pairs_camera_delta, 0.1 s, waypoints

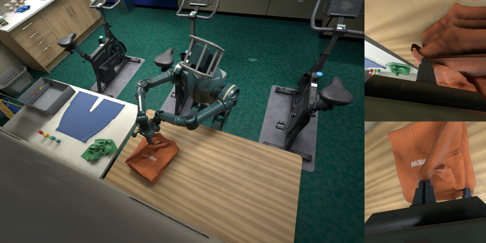R -230 147 1207, 10 75 65, -79 -34 51, 3. L -264 99 1398, -45 72 53, 51 70 -50, 0. Base. Camera 2079, -13 -52 -85

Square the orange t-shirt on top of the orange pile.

R: position x=+0 y=+0 z=+0 rotation rx=-0.2 ry=+0.3 rz=-0.5 grip=-3 | L: position x=+0 y=+2 z=+3 rotation rx=-0.2 ry=-0.4 rz=-0.3 | base forward=+0 left=-1 turn_left=+0.0
